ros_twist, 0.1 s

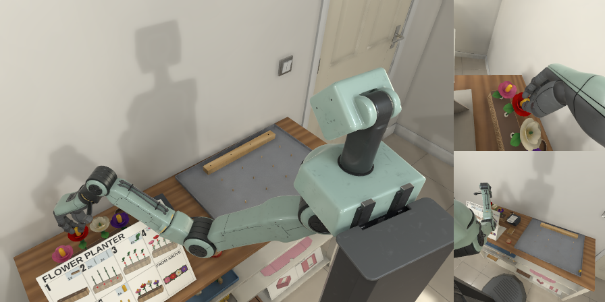R 526 603 223, 3 5 -100, 54 84 6, 5, tips 20 43 149, 31 68 150, 8 67 150, -13 52 68. Base. Camera -337 438 1215, 68 -30 -67, -41 -91 -1

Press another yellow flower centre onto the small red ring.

twist: {linear: {x: -0.001, y: -0.003, z: -0.021}, angular: {x: -0.18, y: 0.07, z: 0.44}}
gripper: {position: 0.000}
thumb: {thumb_x: -0.007, thumb_y: -0.023, thumb_z: 0.008}
index: {index_x: 0.000, index_y: 0.010, index_z: 0.010}
middle: {middle_x: 0.000, middle_y: 0.000, middle_z: 0.000}
ring: {ring_x: 0.000, ring_y: 0.000, ring_z: 0.000}
cmd_vel: {linear: {x: 0.000, y: 0.000}, angular: {z: 0.00}}
